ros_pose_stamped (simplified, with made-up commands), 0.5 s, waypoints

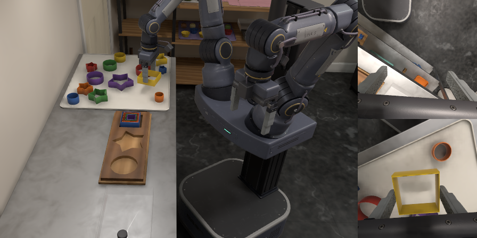R 314 -315 82, 1 0 -100, 77 64 0, 77. L 371 327 292, 0 0 -100, 0 100 0, 110. Base. Camera 953 841 833, -46 -66 -60, -84 54 4
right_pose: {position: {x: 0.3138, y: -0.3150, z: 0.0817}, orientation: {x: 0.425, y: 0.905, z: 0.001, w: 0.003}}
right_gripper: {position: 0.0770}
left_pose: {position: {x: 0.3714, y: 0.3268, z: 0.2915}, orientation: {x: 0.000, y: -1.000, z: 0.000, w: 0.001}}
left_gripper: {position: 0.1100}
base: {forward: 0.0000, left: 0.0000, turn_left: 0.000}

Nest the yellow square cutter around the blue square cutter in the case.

right_pose: {position: {x: 0.4566, y: -0.1705, z: 0.0986}, orientation: {x: 0.305, y: 0.952, z: -0.001, w: 0.000}}
right_gripper: {position: 0.0711}
left_pose: {position: {x: 0.3719, y: 0.3274, z: 0.2912}, orientation: {x: 0.000, y: -1.000, z: 0.000, w: 0.000}}
base: {forward: 0.0000, left: -0.0001, turn_left: 0.001}
